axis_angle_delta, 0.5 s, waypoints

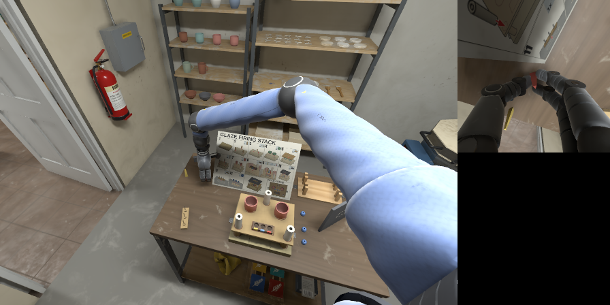R 868 -84 51, -1 0 -100, -99 13 1, 0, tips 0 -12 177, 15 13 179, -15 8 177. Base. Camera 141 -25 907, 70 -18 -69, -25 -97 0

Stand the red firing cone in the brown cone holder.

position: -16.3 -5.8 9.6; rotation: -0.04 0.00 -1.00 25.6; gripper: 0.0; thumb: 0.0 0.4 -0.1; index: 0.0 -0.6 -0.2; middle: 0.0 0.0 0.0
base: 0.0 0.0 0.0
